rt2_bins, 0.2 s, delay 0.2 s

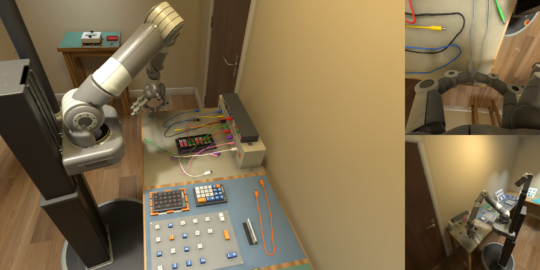R 369 334 903, -4 1 -100, -100 6 4, 8, tips 0 -17 158, 30 125 157, 0 15 160, -30 122 160. Base. Camera 150 -727 1716, 33 66 -68, 92 -39 7

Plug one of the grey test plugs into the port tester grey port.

0 128 128 107 126 128 128 241 128 128 128 128 128 128 128 128 128 128 128 128 128 128 128
